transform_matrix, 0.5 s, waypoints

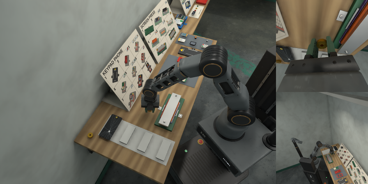R 346 -315 58, 0 -1 -100, -84 54 0, 27. Base. Camera 701 209 1035, -29 -54 -79, -86 50 -2
matrix: -0.542 -0.841 -0.001 0.346 -0.841 0.542 -0.007 -0.315 0.006 -0.003 -1.000 0.058; gripper: 0.027
base: 0.000 0.000 0.000

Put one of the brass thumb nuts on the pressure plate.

matrix: 0.242 -0.970 -0.007 0.319 -0.970 -0.242 0.000 -0.224 -0.002 0.007 -1.000 0.076; gripper: 0.019
